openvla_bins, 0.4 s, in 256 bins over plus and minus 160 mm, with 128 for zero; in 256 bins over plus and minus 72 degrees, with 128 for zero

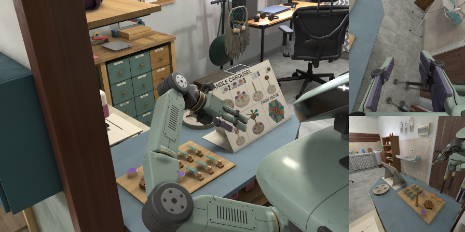R 186 28 1152, 77 44 47, 60 -24 -76, 50. Base. Camera 883, -7 -88 -46

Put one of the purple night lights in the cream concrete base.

111 140 148 129 99 128 106 128 128 128
